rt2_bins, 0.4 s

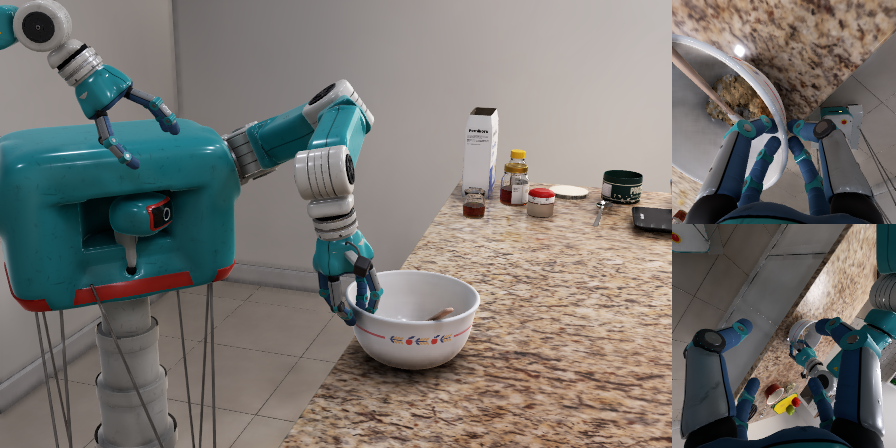R 363 -10 310, 16 59 -79, 71 49 51, 90, tips 0 -52 123, 51 0 123, 0 52 123, -52 0 123. L 596 212 85, 3 21 -98, 60 -79 -15, 15, tips 0 14 123, 15 0 123, 0 -14 123, -14 0 123. Camera 1475 -268 536, -85 43 -30, 45 89 0

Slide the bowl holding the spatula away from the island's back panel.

0 128 128 128 128 128 128 72 128 128 128 128 128 128 128 128 128 128 128 128 128 128 128 128 128 128 255 128 121 128 128 128 128 128 133 128 129 128 128
